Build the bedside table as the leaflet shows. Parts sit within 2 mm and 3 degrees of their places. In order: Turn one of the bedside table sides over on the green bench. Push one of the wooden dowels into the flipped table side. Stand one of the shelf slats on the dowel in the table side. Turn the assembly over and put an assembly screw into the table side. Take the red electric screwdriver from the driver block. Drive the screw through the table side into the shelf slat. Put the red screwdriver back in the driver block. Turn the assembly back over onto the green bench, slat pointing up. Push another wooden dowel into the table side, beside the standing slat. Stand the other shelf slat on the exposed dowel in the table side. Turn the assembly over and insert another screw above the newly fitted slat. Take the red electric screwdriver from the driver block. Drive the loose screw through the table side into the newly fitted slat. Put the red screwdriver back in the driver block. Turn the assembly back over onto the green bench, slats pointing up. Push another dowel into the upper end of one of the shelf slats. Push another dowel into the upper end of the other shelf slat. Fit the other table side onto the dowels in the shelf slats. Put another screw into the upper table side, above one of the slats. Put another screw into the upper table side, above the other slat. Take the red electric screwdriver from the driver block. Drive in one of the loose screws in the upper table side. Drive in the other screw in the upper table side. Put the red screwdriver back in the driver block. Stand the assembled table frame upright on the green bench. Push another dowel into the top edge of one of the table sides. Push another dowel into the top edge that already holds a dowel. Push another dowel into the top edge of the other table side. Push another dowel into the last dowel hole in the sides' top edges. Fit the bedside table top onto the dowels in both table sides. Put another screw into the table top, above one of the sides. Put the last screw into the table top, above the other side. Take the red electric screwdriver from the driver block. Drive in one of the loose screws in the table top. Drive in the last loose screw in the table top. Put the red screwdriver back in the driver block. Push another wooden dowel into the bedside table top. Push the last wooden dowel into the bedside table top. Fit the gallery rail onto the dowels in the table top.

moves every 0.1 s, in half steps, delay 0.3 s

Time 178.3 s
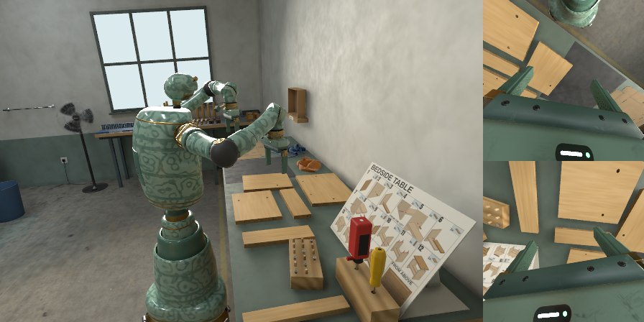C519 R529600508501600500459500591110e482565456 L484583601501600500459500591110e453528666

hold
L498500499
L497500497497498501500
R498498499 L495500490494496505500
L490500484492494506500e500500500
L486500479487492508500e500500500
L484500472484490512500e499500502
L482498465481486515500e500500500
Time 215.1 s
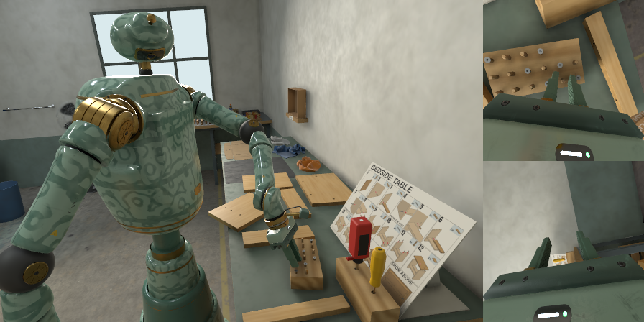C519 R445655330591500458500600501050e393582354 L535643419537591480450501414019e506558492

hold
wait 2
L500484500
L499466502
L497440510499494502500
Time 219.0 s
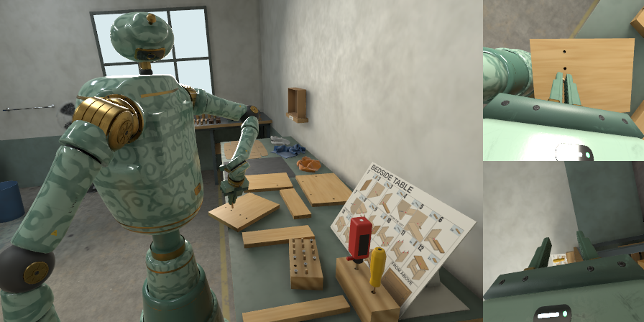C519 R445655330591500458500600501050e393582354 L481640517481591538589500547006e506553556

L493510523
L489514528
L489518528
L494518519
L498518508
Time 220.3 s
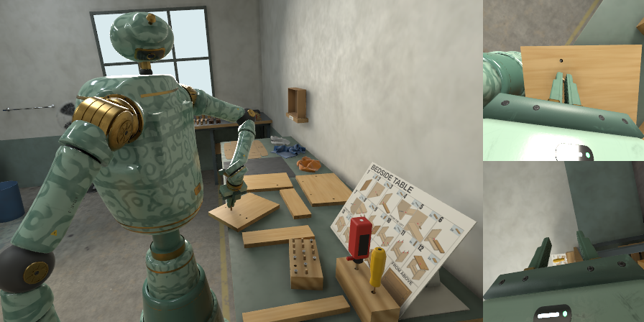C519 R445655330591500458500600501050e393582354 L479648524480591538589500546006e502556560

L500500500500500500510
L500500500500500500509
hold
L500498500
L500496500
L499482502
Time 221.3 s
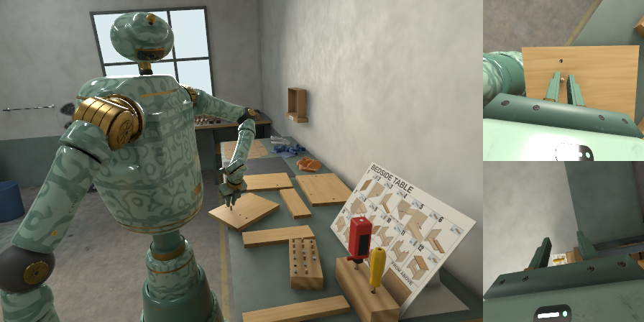C519 R445655330591500458500600501050e393582354 L479644524481591538589500546015e502554561

L500500500500500500485
hold
hold
hold
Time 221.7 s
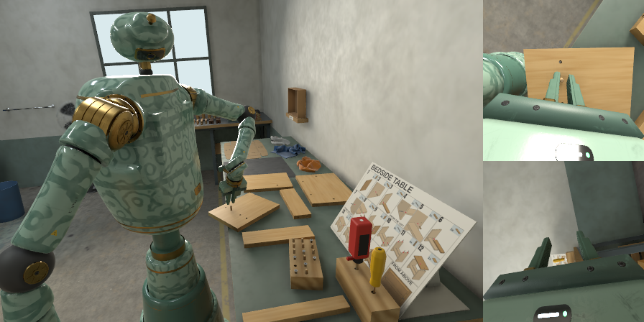C519 R445655330591500458500600501050e393582354 L479643524480591538589500547000e502554561

L500502500
L497514501
L497526501
L497532501
L499534502
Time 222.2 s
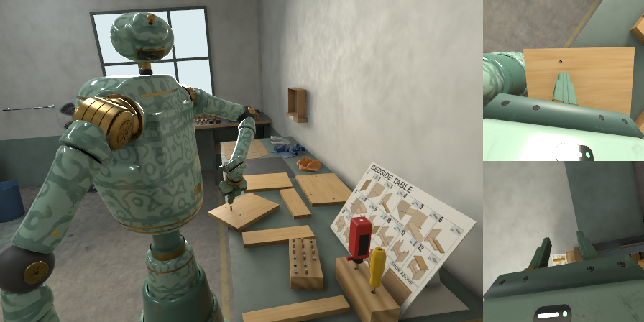C519 R445655330591500458500600501050e393582354 L479645524481591538589500547000e502554561

L499528502
L502500501500500500510
L502500501500500500505
hold
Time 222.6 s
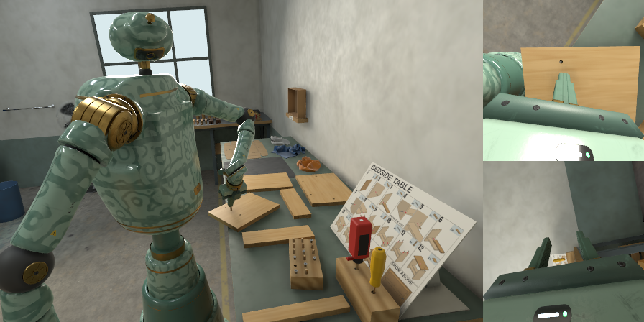C519 R445655330591500458500600501050e393582354 L479647524481590539589499546000e502556560

L499502502
hold
hold
R513496511499504502500 L497480501497500501500
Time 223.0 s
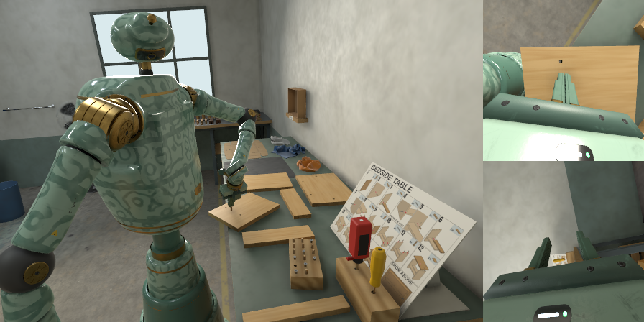C519 R445655330591500458500600501050e393582354 L479647524481590539589499546000e502556560

R534492525498512506469 L498448499497498501500
R556486541496520511500 L500446500498498499500
R574482552497524518500 L500472500
R582478559497524524500
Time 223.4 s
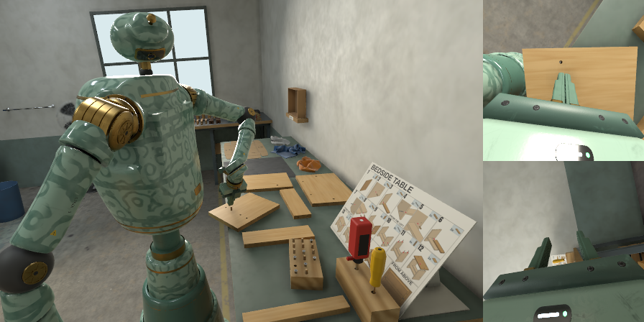C519 R449654333589502454498600500041e393581353 L479642524480591537588500547000e502553562

R583476562499520529500
R583474562501516532500
R581474563500514534500e537516503
R580472565501510536500
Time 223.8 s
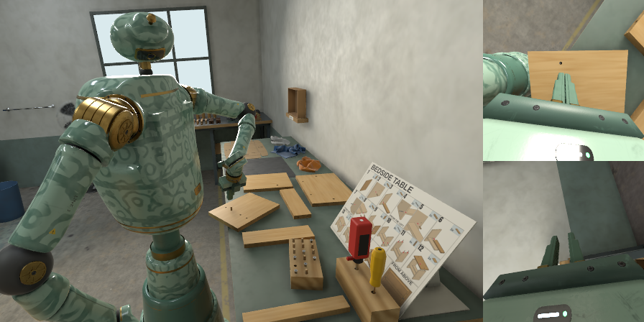C519 R463650344579513441484599500019e395580350 L479638524480591537588500547000e502550563

R582472566505504539500
R580472565506500542500
R581472569505496544500
R580476573505490545500e568536538
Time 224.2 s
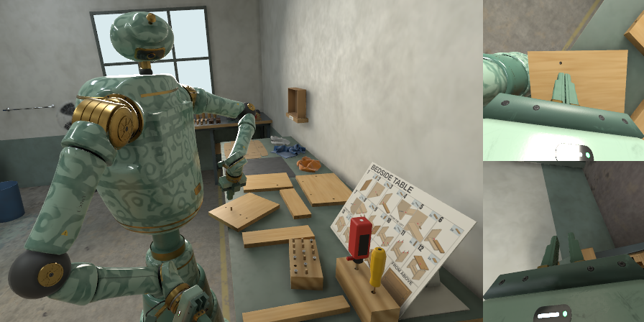C519 R483644359566537434455589505019e405585352 L479638524480591537588500547000e503550563

R579482575507486546500e579536543
R577488574508484547500e585536556
R576490578508480549500e590532568
R573490582507478550500e596522576
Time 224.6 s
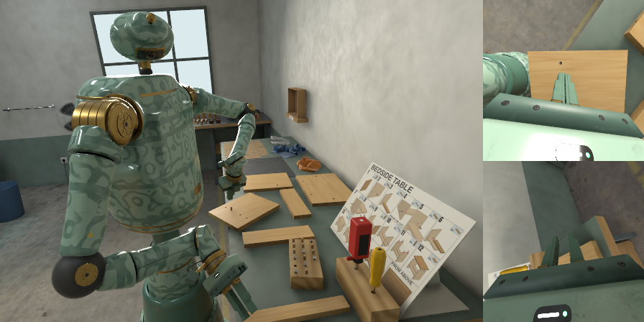C519 R501639375553559439428569505019e419593360 L479638524480591537588500547000e503550563

R570490583507476552500
R569488582507472552500
R562486582507472552500
R553486573507474546500
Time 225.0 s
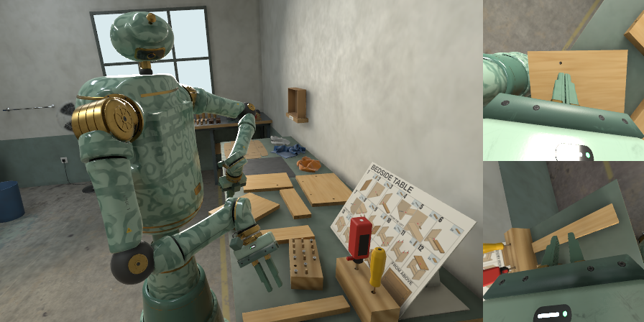C519 R515637390537577449409542497019e434598372 L479638524480591537588500547000e503550563

R540490559505478537500
R524494537503486524500
R508496515
hold
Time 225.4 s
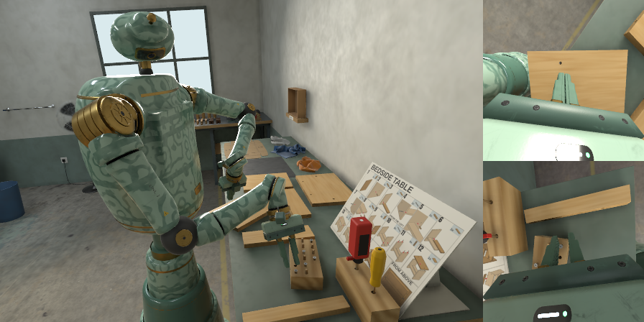C519 R529634408513590458403503477019e459594395 L479639524480591537588500547000e503550563

hold
hold
hold
hold
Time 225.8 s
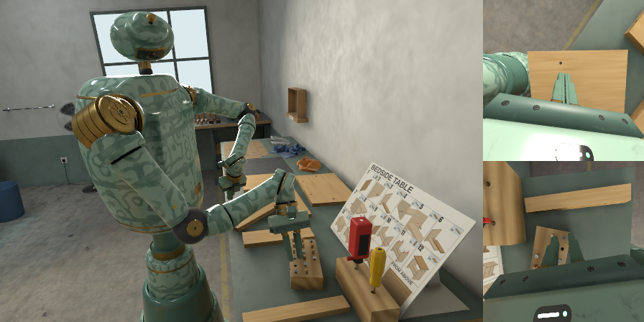C519 R530634410510591459403500475019e462593398 L479638524480591537588500547000e502550563

R501502498
hold
hold
hold
hold
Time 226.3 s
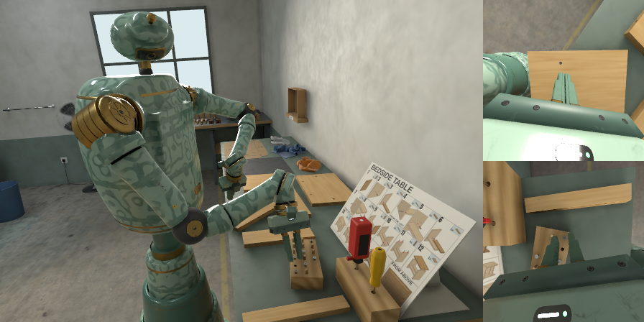C519 R531634410511591459403500475019e462593397 L479638524480591537588500547000e502550563

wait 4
R501524496
R502548492
R502548494
R501534498
R500518500
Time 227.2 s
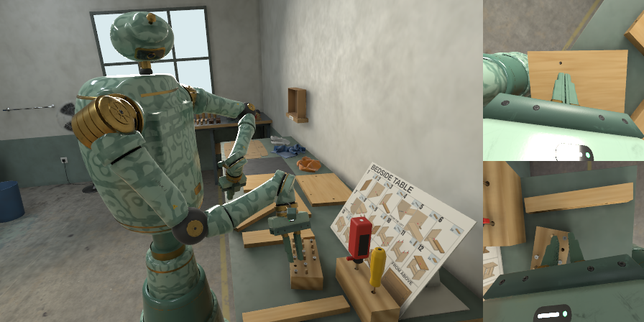C519 R531636409511591459403500475019e462593397 L479638524480591537588500547000e502550563

hold
hold
R498500499500500500481
R498500499
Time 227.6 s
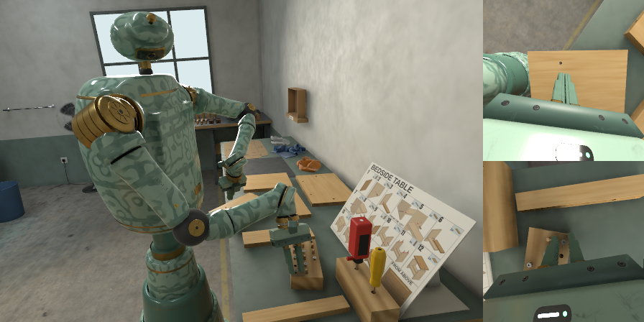C519 R531644409511591459403500475019e463592395 L479638524480591537588500547000e502550563

hold
hold
hold
hold
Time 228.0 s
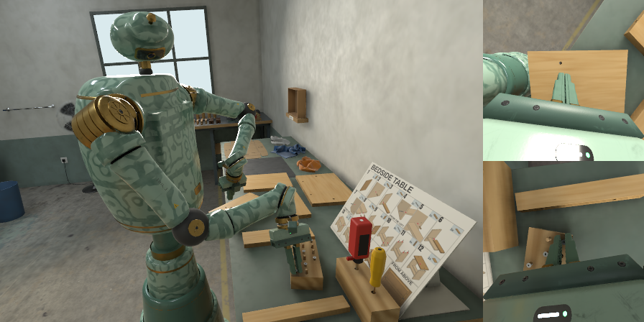C519 R531644408511591459403500475009e463592395 L479638524480591537588500547000e502550563

R500486500 L528502498493504502500
R500470500 L558504495484506503540
R499454502 L584502493479508502540
R499444502 L601502492477512501540
R502428501 L607500492473514498540
R508414500e509496530 L610500490471514497540
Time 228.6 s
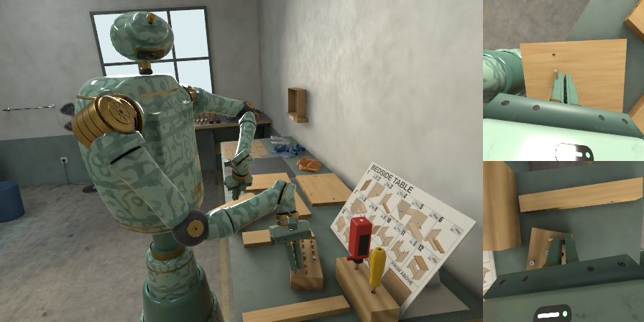C519 R531640408511591459403500475009e462592395 L487639523480593531590505544018e501549565

R542420505498500499500 L609498492470514495530
R577434507 L611498493469516492500
R580448506 L611498493468516488500
R563460505 L611496493469516486500
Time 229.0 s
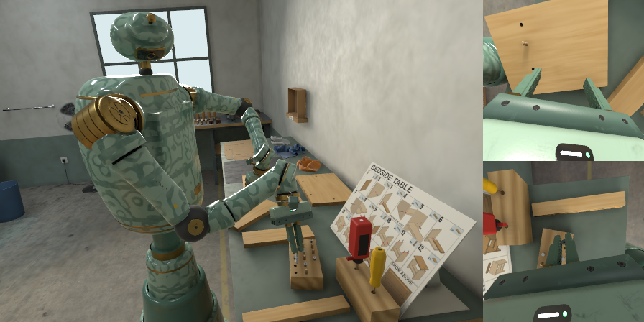C519 R535622409511591459403500475009e466590401 L514639521483598511594513532102e499546570

R535476503 L611492493468514482500
L607492492469514480500
L592494495472512481500
L570496497478508483500
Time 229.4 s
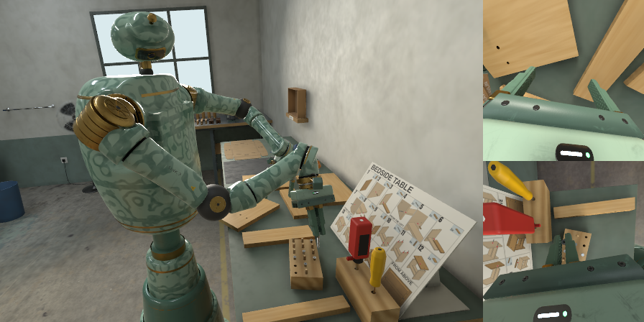C519 R548614410510590459403500475009e478580404 L538638520492599489598510518102e499547570

L539496497488504490500
L511498497497502497500
hold
hold
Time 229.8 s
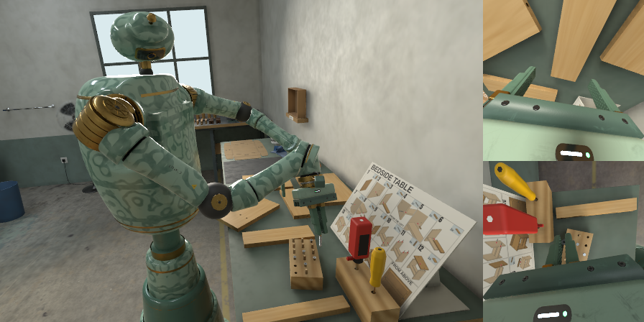C519 R549614410511590459403500475009e478580403 L554637519501597474600501510102e499550568

hold
hold
L496500499
hold
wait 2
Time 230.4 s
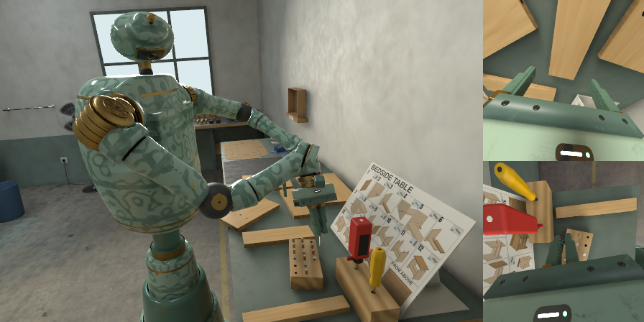C519 R548614410511590459403500475009e478580403 L554637519502596474600501510102e499551567

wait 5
L498516512501500498500
L499534525
L499550535501502498500e495518494
L501556536
